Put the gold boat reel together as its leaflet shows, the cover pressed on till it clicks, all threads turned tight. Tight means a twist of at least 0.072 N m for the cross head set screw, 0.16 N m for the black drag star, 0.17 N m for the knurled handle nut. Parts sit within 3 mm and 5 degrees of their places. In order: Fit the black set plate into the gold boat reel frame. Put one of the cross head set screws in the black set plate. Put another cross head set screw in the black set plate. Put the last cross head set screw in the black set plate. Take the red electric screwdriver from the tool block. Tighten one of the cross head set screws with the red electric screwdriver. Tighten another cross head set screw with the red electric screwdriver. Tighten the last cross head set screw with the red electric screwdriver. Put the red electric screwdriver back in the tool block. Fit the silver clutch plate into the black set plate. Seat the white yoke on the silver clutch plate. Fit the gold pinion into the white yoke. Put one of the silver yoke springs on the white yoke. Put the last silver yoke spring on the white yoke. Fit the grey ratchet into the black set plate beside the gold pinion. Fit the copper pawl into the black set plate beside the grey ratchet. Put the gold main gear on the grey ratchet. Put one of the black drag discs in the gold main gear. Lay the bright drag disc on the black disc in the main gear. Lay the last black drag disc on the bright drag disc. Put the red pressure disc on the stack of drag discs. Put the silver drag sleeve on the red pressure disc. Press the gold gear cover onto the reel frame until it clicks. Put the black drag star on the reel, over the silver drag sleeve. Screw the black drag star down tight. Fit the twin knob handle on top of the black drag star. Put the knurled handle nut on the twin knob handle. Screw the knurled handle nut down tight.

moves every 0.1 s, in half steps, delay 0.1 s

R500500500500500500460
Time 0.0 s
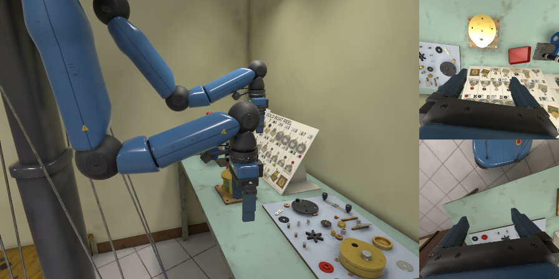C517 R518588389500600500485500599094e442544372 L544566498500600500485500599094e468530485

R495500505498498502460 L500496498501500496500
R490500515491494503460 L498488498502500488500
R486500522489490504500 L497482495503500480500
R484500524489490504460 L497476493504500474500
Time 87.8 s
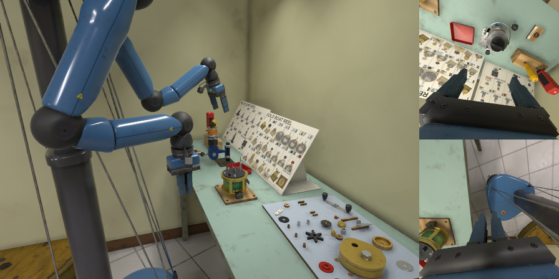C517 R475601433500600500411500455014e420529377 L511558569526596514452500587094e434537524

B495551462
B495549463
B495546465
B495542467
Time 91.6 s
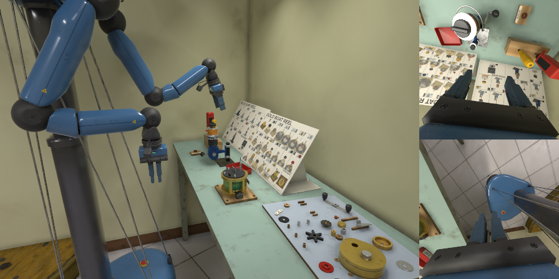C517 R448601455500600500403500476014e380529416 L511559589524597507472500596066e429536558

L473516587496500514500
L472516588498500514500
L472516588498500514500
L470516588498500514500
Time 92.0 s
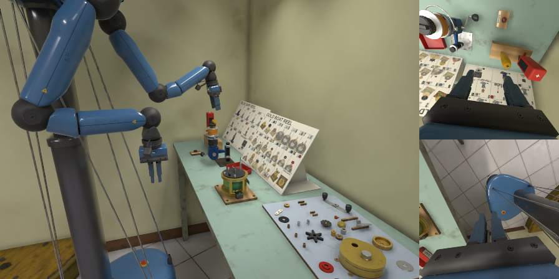C517 R448601455500600500403500476014e379529416 L505563608514599504472500596066e432533567

L470514588496500514500
L473514580497500512500
L478514571499500511500
L481514560498500508500
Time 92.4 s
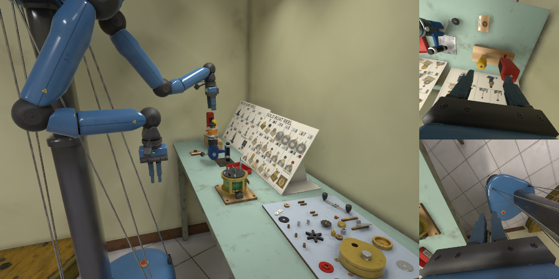C517 R448601455500600500403500476014e379529416 L498567629503600500473500596066e436527579

L486512549500500504500
L490510535501500503500
L493510523
L497504512
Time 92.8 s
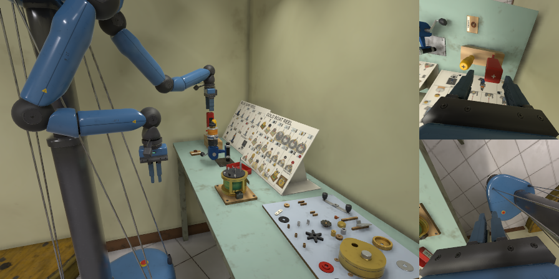C517 R448601455500600500403500476014e379529416 L496570637500600500473500596066e437524584

hold
L500500500
hold
hold
L502512505500502500497
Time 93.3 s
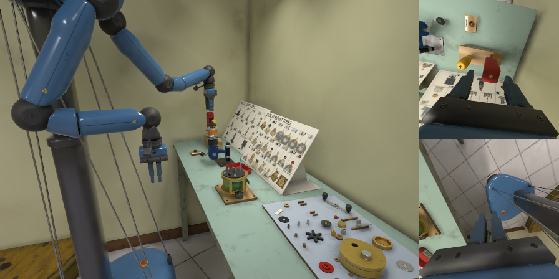C517 R448601455500600500403500476014e380529416 L495570638500600500473500596066e437523584

L503526508500504500497
L502540505
L501548503
L499552502
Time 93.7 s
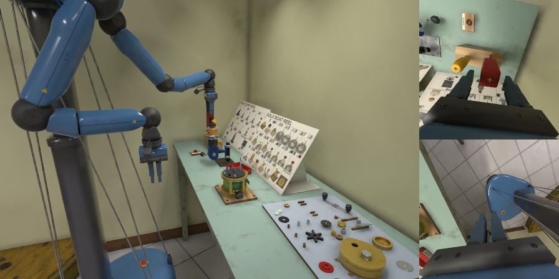C517 R448601455500600500403500476014e380529416 L496579639500600500474500597066e437523585

L500554500
L500552500
L500548500
L500538500
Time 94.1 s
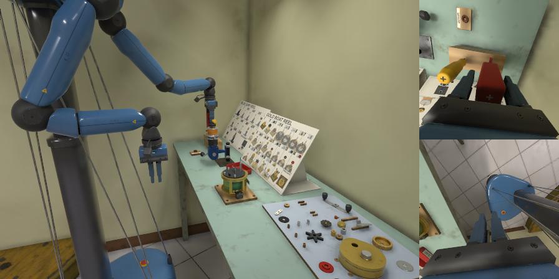C517 R448601455500600500403500476014e380529416 L496589639500600500474500597063e437523585

L500526500
L500512500
hold
hold
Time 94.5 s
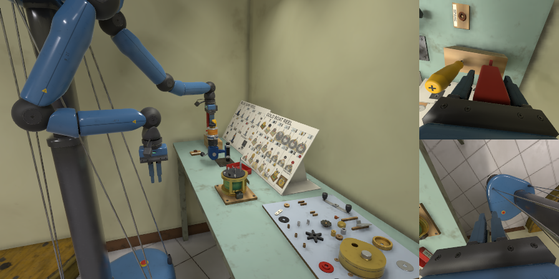C517 R448601455500600500403500476014e380529416 L496594639500600500474500597063e438522586

L500500500500500500460
L500500500500500500460
L500500500500500500460
L500500500500500500460
L500500500500500500460
